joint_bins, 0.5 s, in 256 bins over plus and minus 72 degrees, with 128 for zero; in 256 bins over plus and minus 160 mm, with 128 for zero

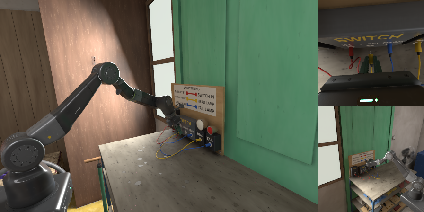R joints -24 61 54 -11 42 24, 786 218 71, 42 5 -91, 12 -99 1, 13. Torso joints 484. Base. Camera 354 -707 450, 31 93 -20, 94 -33 -7

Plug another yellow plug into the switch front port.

128 130 125 129 129 129 0 128 128 128 128
